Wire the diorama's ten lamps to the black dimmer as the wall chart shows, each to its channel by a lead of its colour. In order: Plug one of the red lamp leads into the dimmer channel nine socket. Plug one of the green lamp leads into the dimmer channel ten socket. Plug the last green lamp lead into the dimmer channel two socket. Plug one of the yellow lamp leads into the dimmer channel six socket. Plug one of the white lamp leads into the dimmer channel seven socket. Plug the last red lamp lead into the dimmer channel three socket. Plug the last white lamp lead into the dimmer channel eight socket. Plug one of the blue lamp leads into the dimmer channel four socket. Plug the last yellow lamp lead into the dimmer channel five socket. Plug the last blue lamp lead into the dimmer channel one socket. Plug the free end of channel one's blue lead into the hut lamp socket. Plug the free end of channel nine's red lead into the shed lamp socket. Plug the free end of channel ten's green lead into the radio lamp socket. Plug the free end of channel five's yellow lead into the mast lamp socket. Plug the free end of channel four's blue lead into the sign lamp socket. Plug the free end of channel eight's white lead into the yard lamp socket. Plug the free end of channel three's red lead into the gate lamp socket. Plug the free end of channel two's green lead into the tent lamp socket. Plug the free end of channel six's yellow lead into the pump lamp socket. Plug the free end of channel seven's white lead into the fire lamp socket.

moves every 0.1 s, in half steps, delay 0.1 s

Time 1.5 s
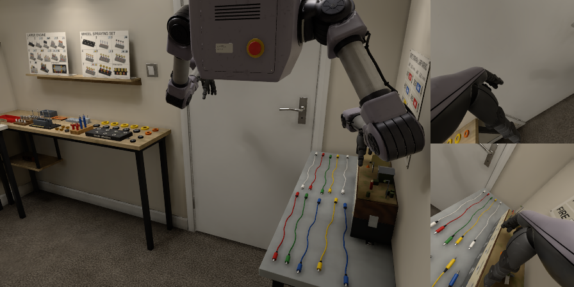C521 R633619513500600500542500591096t515488623i526605624m505606625r484606622l460602603e601562413 L490588663500600500458500409096t515512623i526395624m505394625r484394622l460398603e462568568

hold
Rm500498500
Rm500481499r501490501l500498501
Rm500456485r504458494l505476507
Rm500446462r505437467l511447495
Ri500499500m500461457r503451447l512441467
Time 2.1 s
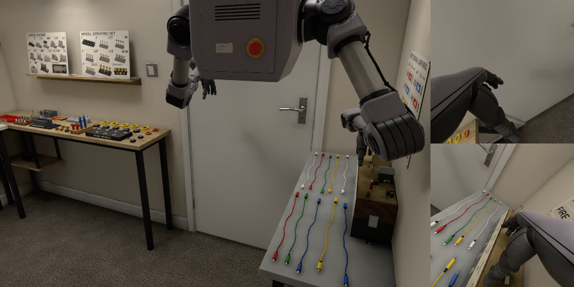C521 R633619513500600500542500591091t515488623i526605624m505582622r486588622l462594607e601562413 L490588663500600500458500409096t515512623i526395624m505394625r484394622l460398603e462568568

Rm500484470r501480455l507464454
Rm500496488l501491467
Ri500501500m500499494r500500493l499502486
Ri500499501m500500496r500500498l500501494
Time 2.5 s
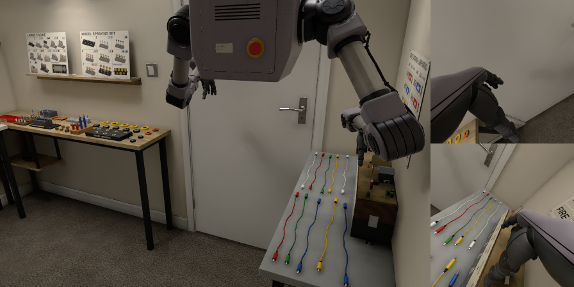C521 R633619513500600500542500591071t515488623i526604624m505544578r489540568l473537564e601562413 L490588663500600500458500409096t515512623i526395624m505394625r484394622l460398603e462568568

R501496506504506501500t500503501i499492501 L501512489498500500500
R501490514509514504500t500507501i499488501 L503534472497502503500
R502480524519524510500t500510501i499488500 L506562443493504506500
R503470536528534514500t500511500i499490495 L507588414490506509500
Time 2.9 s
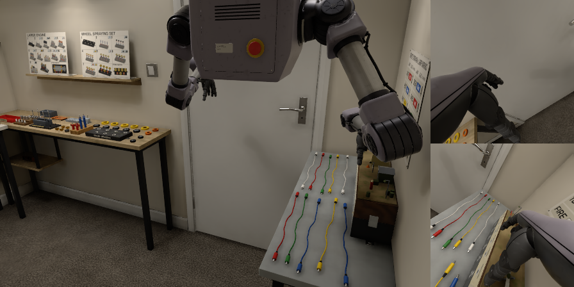C521 R634618515499600503546498589064t515491624i525596626m505544575r489540566l473538560e600563414 L490591660499600499458499409096t515512623i526395624m505394625r484394622l460398603e462570565

R505460544535542518500t500510498i499490491 L506606385488506509500
R504452550543546522500t500510493i499491487 L501612366485506508500
R506446550548546525500t500510489i499491489 L496606353484506508500
R506442548548546525500t500510486i499491493 L491596341484506508500
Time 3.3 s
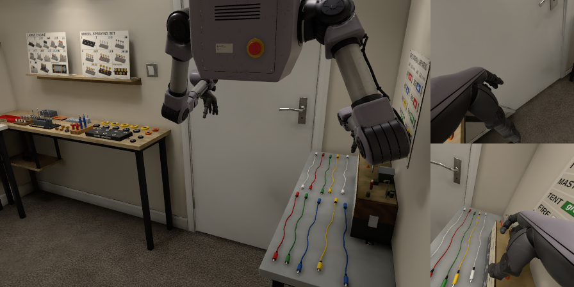C521 R634607527489593535574484565039t515508620i524580614m505544575r489540566l473537560e593568417 L491615633492599489454487412096t515512623i526395624m505394625r484394622l460398603e458582538

R506444542546540526500t500510491i499491498 L486580338483504506500
R503448536543534524500t500510495i499490499 L479570332481502507500
R502456526536526520500t500510499i499495500 L473556325481502507500
R502468518526518514500t500505500i499495500 L467540327483500506500
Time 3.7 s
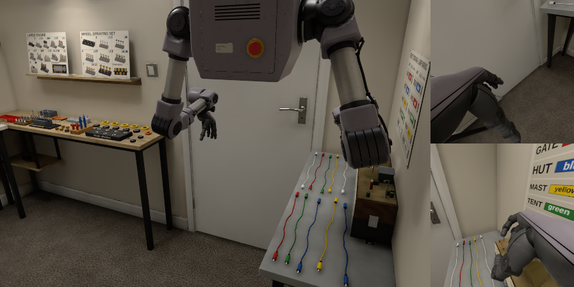C521 R635595536488575565592484536020t515521608i523568610m505544575r489540566l473537560e586572421 L487632596486596478453474416096t515512623i526395624m505394625r484394622l460398603e454583508

R502482510516510508500t500502500 L462524322482498509500
R501494504t500501500 L458508323482496509500
Rt500502500 L457492338484496508500
Rt500504500 L454480349484494510500
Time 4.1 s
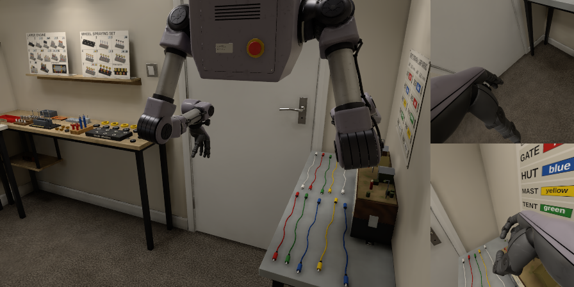C521 R636591539488567573595485528014t516525609i522564610m505544575r489540566l473537560e585573422 L478635558481592466457461419096t515512623i526395624m505394625r484394622l460398603e450572476

Rt500501499i500498499m500500499r500500499 L463476384486494510500
Rt501504498i500495498m500500497r500500497l500500498 L471478417489496507500
Rt500499500i500500499m500499500r500501500l500500499 L482486453493498504500
Rt500501501i500502501m500500501r500500501l500500501 L493494481
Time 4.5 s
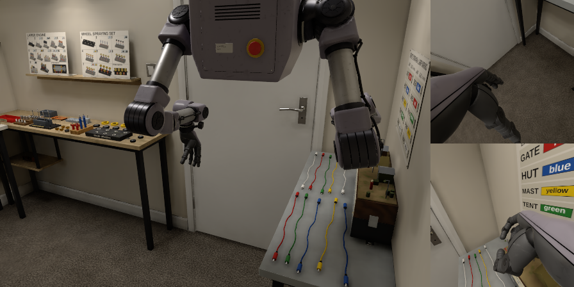C521 R636591539488567573595485529010t516528608i522562609m505544573r489540565l473537559e585573422 L471631536477588459462453421096t515512623i526395624m505394625r484394622l460398603e450561462

Rl500500501
hold
Ri500501500
B501502498
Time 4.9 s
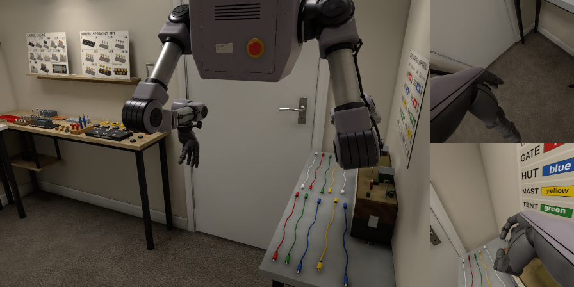C521 R636591539489567573595485528010t516529609i522564610m505544574r489540566l473537560e584573422 L470630534477587457462451421096t515512623i526395624m505394625r484394622l460398603e449560460

B503508492
L498500500 B506517484
B508526475
B511533467
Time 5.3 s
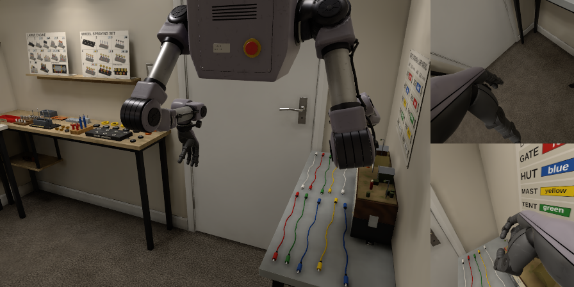C521 R634591538491567573596485525010t516529609i522564609m505544574r489540566l473537560e577573424 L469630539475587458460451423096t515512623i526395624m505394625r484394622l460398603e443560468

B515541460
B518547454
R499500503 B520553447
B522557442
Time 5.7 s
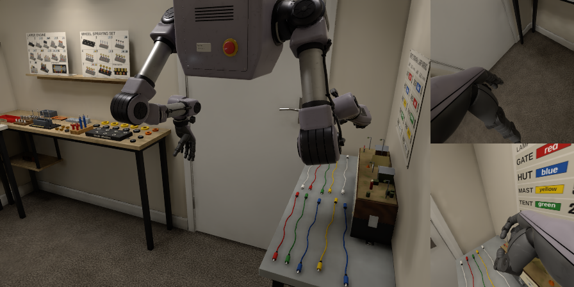C521 R628591538499567574598485515010t516529609i522564609m505544574r489540566l473537560e561572430 L463630556471587461452451427096t515512623i526395624m505394625r484394622l460398603e432560486

B523561439
B525564436
B526566434
B525566435
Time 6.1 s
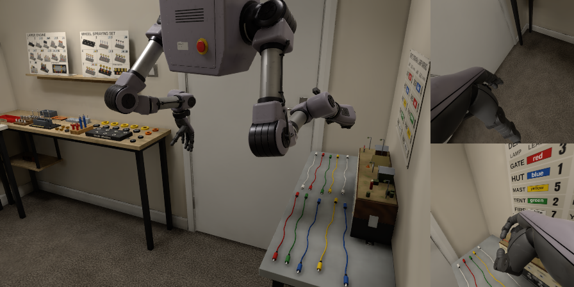C521 R615591540514567573599485495010t516529609i522564609m505544574r489540566l473537560e524572450 L458630591463587468438451439096t515512623i526395624m505394625r484394622l460398603e412560534

B525566435
B524563437
B525562437
B523558442
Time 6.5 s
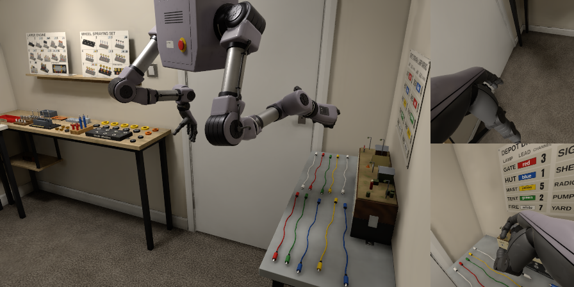C521 R606591543526567569596485478010t516529609i522564609m505544574r489540566l473537560e504572466 L459630620458587474428451450096t515512623i526395624m505394625r484394622l460398603e405560567

B520553447
B517548452
B515541459
B513536465
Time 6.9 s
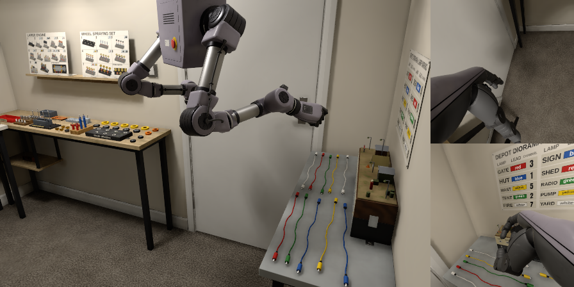C521 R596591548538567564591485461010t516529609i522564609m505544574r489540566l473537560e481573493 L466630650454587482421451464096t515512623i526395624m505394625r484394622l460398603e403560610

B510528473
B506519481
B503511488
hold
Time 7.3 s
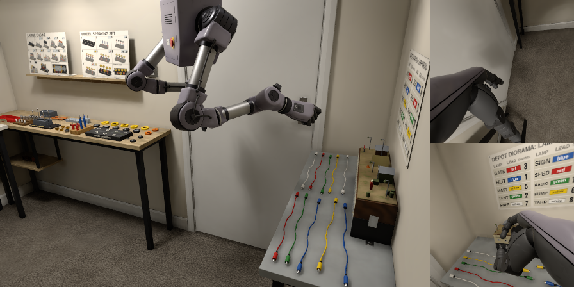C521 R593591551543567561588485455010t516529609i522564609m505544574r489540566l473537560e474573503 L470630662453587485418451470096t515512623i526395624m505394625r484394622l460398603e404560625

hold
hold
hold
hold
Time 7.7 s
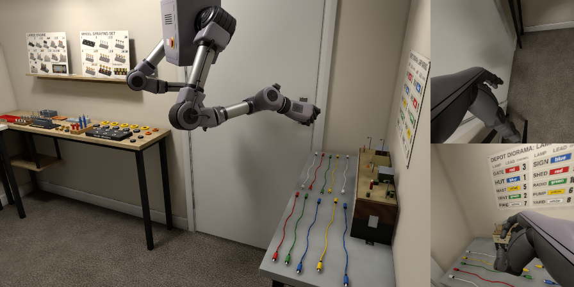C521 R592591550543567560588485454010t516529609i522564609m505544574r489540566l473537560e474573503 L471630662453587485418451470096t515512623i526395624m505394625r484394622l460398603e404560625

E504500
E521498
E549496
E582493
E612491
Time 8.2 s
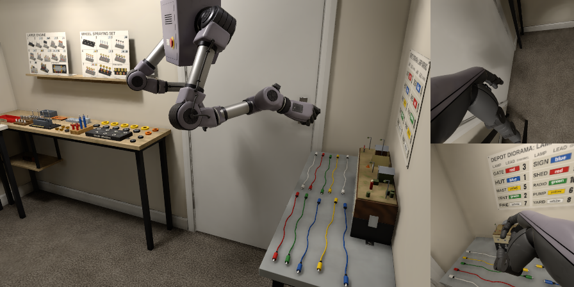C521 R592591550543567560588485454010t516529609i522564609m505544574r489540566l473537560e474573503 L471630662453587485418451470096t515512623i526395624m505394625r484394622l460398603e404560625

E636489
E650487
E654487
E648487
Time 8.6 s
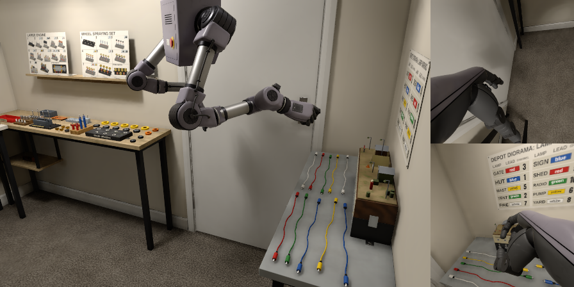C521 R592591550543567560588485454010t516529609i522564609m505544574r489540566l473537560e474573503 L471630662453587485418451470096t515512623i526395624m505394625r484394622l460398603e404560625

E630489
E604491
E571494
hold
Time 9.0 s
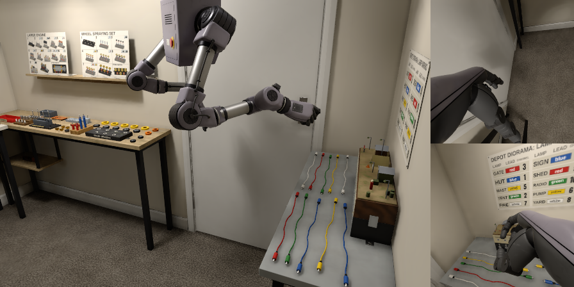C521 R592591550543567560588485454010t516529609i522564609m505544574r489540566l473537560e474573503 L471630662453587485418451470096t515512623i526395624m505394625r484394622l460398603e404560625

hold
hold
hold
hold
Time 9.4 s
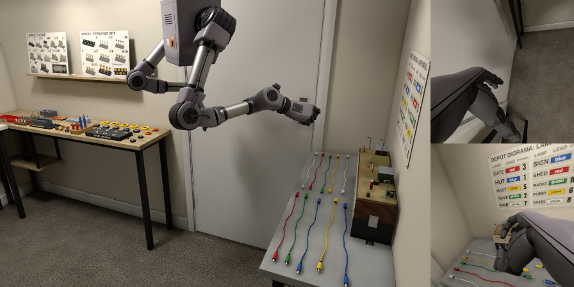C521 R592591550543567560588485454010t516529609i522564609m505544574r489540566l473537560e474573503 L471630662453587485418451470096t515512623i526395624m505394625r484394622l460398603e404560625

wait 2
R499526491498502506500
R497558478496504513500
R490594459491508520500
R482624439489512528500
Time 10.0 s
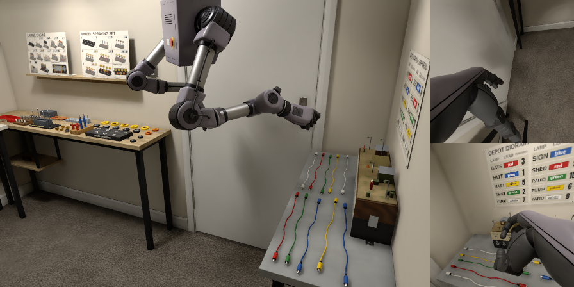C521 R592597548541570559588489453010t516529609i522564609m505544574r489540566l473537560e475572502 L471630662453587486418451470096t515512623i526395624m505394625r484394622l460398603e404560625

R469644420486514531500
R460652405482516534500
R455634401483518532500
R453616405484516529500
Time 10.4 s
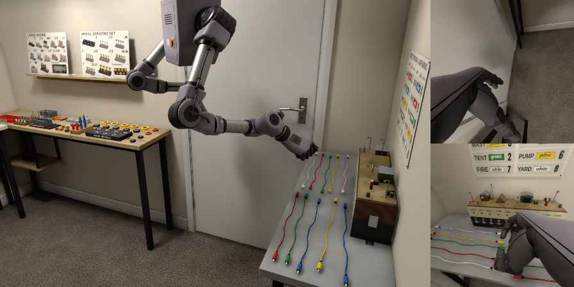C521 R586627532529583548584502445010t516529609i522564609m505544574r489540566l473537560e475569496 L471630662453587485418451470096t515512623i526395624m505394625r484394622l460398603e404560625

R460596422487512521500
R473576447489510513500
R487552475
R494534492
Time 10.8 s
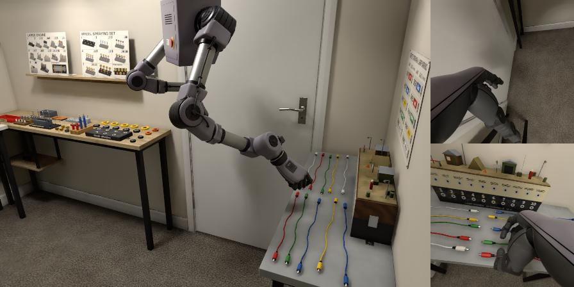C521 R577650514519591537576510436010t516529609i522564609m505544574r489540566l473537560e477569495 L471630662453587486418451470096t515512623i526395624m505394625r484394622l460398603e404560625

R498516499
hold
R500500500
hold
hold
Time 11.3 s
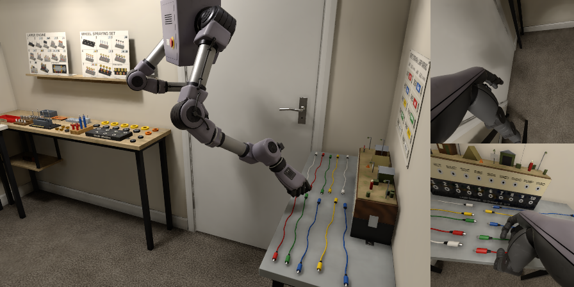C521 R576654513519591537576510436010t516529609i522564609m505544574r489540566l473537560e477570497 L471630662453587485418451470096t515512623i526395624m505394625r484394622l460398603e404560625

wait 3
R504516514500504500500
R507534530499508502500
R505542535499508502500
R505538525500506500500
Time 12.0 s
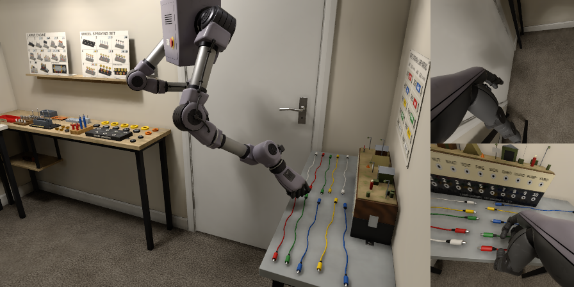C521 R577659518520591536574510433010t516529609i522564609m505544574r489540566l473537560e478575505 L471630662453587486418451470096t515512623i526395624m505394625r484394622l460398603e404560625

R503522511
hold
hold
hold
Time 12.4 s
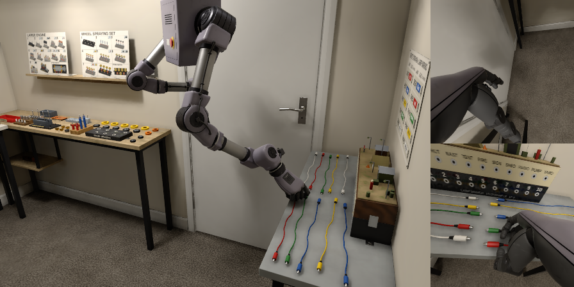C521 R578662520520591535573510432010t516529609i522564609m505544574r489540566l473537560e479577508 L471630662453587486418451470096t515512623i526395624m505394625r484394622l460398603e404560625

R500500500
R500504500499500497500
R500506500497500497500
R499506502
R500506500
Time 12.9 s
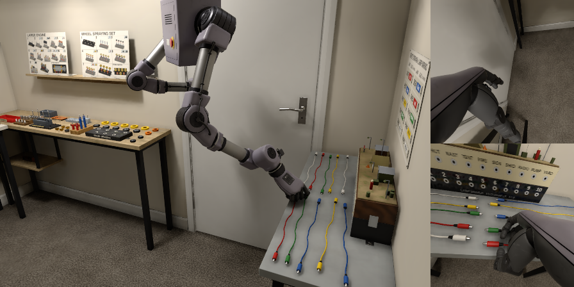C521 R578663520522591534573508432010t516529609i522564609m505544574r489540566l473537560e479577509 L471630662453587486418451470096t515512623i526395624m505394625r484394622l460398603e404560625

R500506500
R500506500
R500506500
R500506500
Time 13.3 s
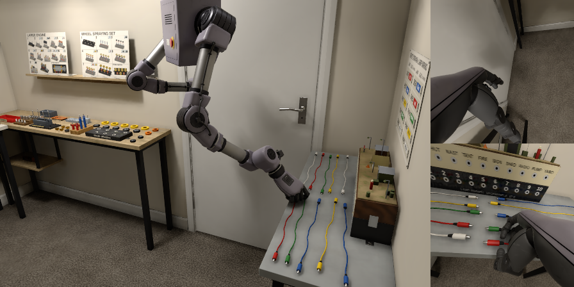C521 R578664520522591534573508432010t516529609i522564609m505544574r489540566l473537560e480578509 L471630662453587486418451470096t515512623i526395624m505394625r484394622l460398603e404560625

R500506500
R500506500
R500506500
R500500500
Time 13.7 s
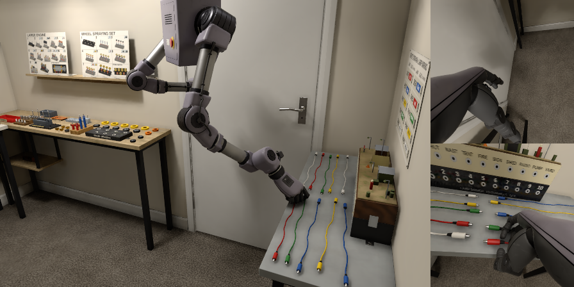C521 R578665520522591534573508432010t516529608i522564609m505544574r489540566l473537560e480578510 L471630662453587485418451470096t515512623i526395624m505394625r484394622l460398603e404560625

Rt499500500
hold
hold
hold
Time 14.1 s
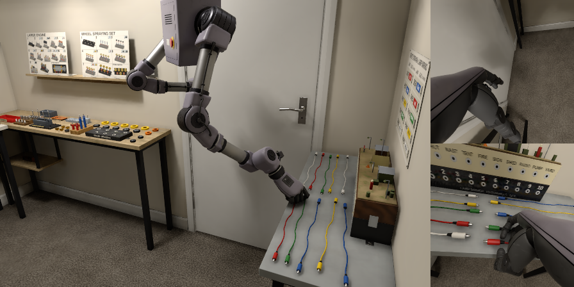C521 R578665520522591534573508432010t515529608i522564609m505544574r489540566l473537560e480578509 L471630662453587485418451470096t515512623i526395624m505394625r484394622l460398603e404560625

Ri500500501
R501502498t500503500i500497500
R499508497502500501500t500505500i499495500
R498512499503500503500
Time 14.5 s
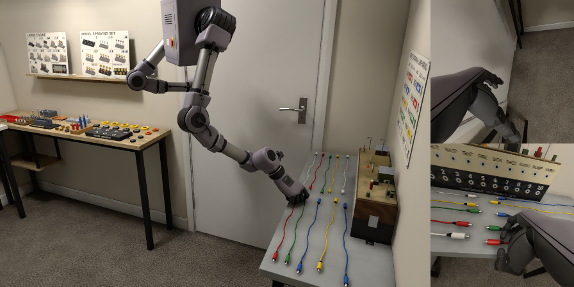C521 R578665520522591535573508432007t516531608i522562609m505544574r489540566l473537560e480578509 L471630662453587485418451470096t515512623i526395624m505394625r484394622l460398603e404560625

Ri500496500
Ri500496501
Rt500502501
Ri500496501
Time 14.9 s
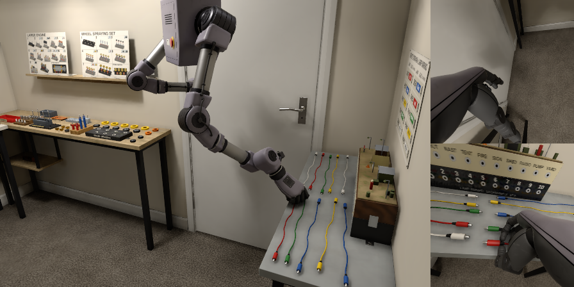C521 R578665520521591535573509432002t516534607i522557609m505544574r489540566l473537560e481578509 L471630662453587485418451470096t515512623i526395624m505394625r484394622l460398603e404560625

Rt500503501i500496501
Ri499496501
Rt499500501i500498501
Rt500501500i500499499m500500499r500500499
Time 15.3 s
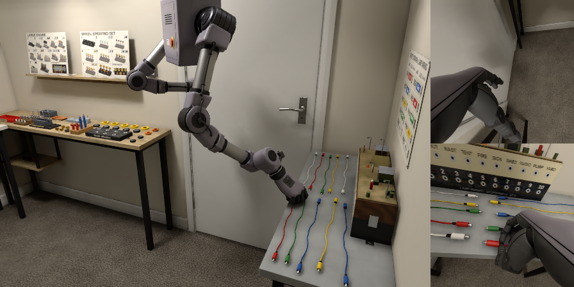C521 R578665520521591535573509432000t516535608i521554609m505544574r489540566l473537560e481578509 L471630662453587485418451470096t515512623i526395624m505394625r484394622l460398603e404560625

Rt500505498i500496497m500500497r500500497l500500498
Rt500508497i499493496
Ri500494497m500500497r500500497l500500497
Rt500507498i499494497m500500497r500500497
